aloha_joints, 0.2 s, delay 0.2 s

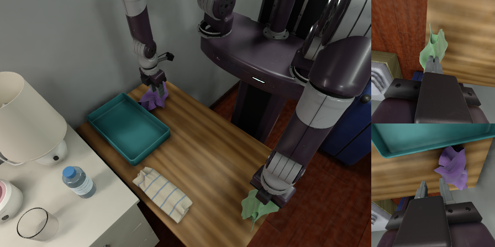R joints 17 42 10 129 -23 5 5, 306 -271 130, -11 0 -99, 1 -100 0, 33. L joints 14 41 15 107 -10 20 -8, 404 289 145, -6 4 -100, -6 -100 -4, 3. Torso joints 814. Base. Camera 706 275 790, -43 -42 -80, -68 73 -2
[0.247, 0.720, 0.254, 1.871, -0.170, 0.350, -0.144, 0.03, 0.299, 0.737, 0.181, 2.252, -0.399, 0.080, 0.093, 0.35, 0.814, 0.000, 0.000, 0.000]

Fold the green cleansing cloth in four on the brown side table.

[0.140, 0.664, 0.393, 1.814, -0.742, 0.390, 0.501, 0.00, 0.299, 0.737, 0.182, 2.252, -0.399, 0.080, 0.093, 0.35, 0.814, 0.000, 0.000, 0.000]
